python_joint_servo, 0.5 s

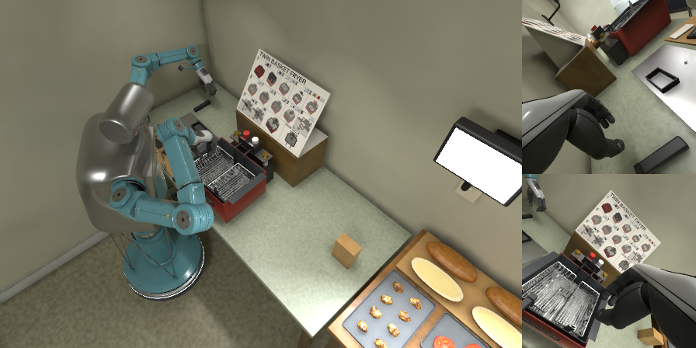R joints 120 38 -55 127 99 -100 62, 361 -100 1182, 0 1 -100, 87 50 0, 18, tips 16 30 125, 22 63 125, 4 63 125. L joints 55 93 -55 67 135 -75 -85, 396 593 915, 2 -2 -100, -63 78 -3, 32, tips 15 -23 124, 21 -70 125, 4 -71 125. Torso joints 245. Base. Camera 425 -981 2139, 10 61 -78, 98 -17 -1
right.servo_j([2.101, 0.672, -0.963, 2.210, 1.720, -1.738, 1.091])
right.gripper.move(0.018)
right.move_thumb(0.016, 0.030, 0.125)
right.move_index(0.022, 0.063, 0.125)
right.move_middle(0.004, 0.063, 0.125)
left.servo_j([0.957, 1.617, -0.959, 1.164, 2.356, -1.307, -1.492])
left.gripper.move(0.032)
left.move_thumb(0.015, -0.023, 0.124)
left.move_index(0.021, -0.070, 0.125)
left.move_middle(0.004, -0.071, 0.125)
torso.move(0.245)
base.move(0.000, 0.000, 0.000)

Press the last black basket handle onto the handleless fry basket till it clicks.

right.move_thumb(0.016, 0.030, 0.124)
left.servo_j([0.872, 1.575, -1.051, 1.006, 2.446, -1.327, -1.755])
left.move_thumb(0.015, -0.023, 0.125)
